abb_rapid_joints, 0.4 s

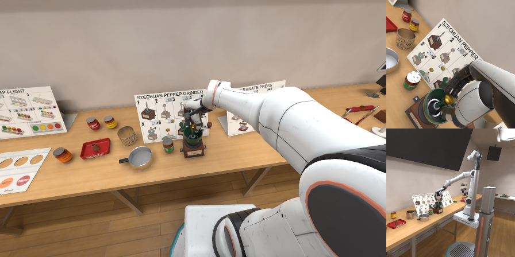R joints -10 -9 127 14 34 -44, 521 145 1012, -2 -1 -100, 88 48 -2, 35, tips 21 38 177, 34 95 178, 9 95 178, -14 57 94, -30 56 84. Torso joints 486. Base. Head -1 48. Camera 19 156 1550, 67 -1 -74, -2 -100 0
MoveAbsJ [-10.1,-9.2,126.9,13.5,34.3,-43.6], vmax, fine, tool0;
g_MoveTo 35.1;
Set_thumb [21.4,38.3,176.5];
Set_index [33.9,94.6,178.4];
Set_middle [8.7,95.0,178.1];
Set_ring [-13.8,57.0,93.8];
Set_little [-30.3,55.7,84.2];
Set_torso [485.6];
Set_base [0.0,0.0,0.0];
Set_head [-1.0,48.1];

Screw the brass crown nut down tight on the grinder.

MoveAbsJ [-4.2,-3.9,121.6,27.1,49.8,-84.4], vmax, fine, tool0;
g_MoveTo 35.0;
Set_thumb [21.3,38.1,177.2];
Set_middle [8.7,94.9,178.1];
Set_ring [-14.0,57.8,93.2];
Set_little [-30.0,55.7,84.2];
Set_base [0.0,-0.1,0.0];
